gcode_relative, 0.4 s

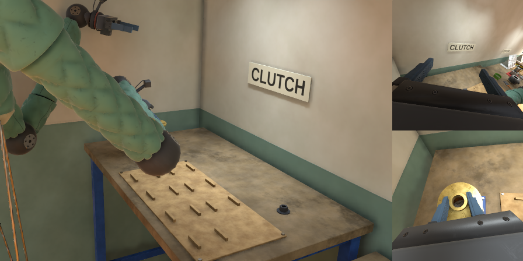R 758 268 961, 72 9 -68, 12 -99 0, 41. L 719 351 1299, 74 -65 -18, -66 -75 2, 110. Camera -54 -1024 1416, 59 74 -31, 79 -61 4

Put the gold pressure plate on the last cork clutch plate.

T1 G91 G1 X-16.4 Y-2.2 Z0.5 A0.0 B0.0 C0.0 S31.2
T2 G91 G1 X0.2 Y0.3 Z-0.2
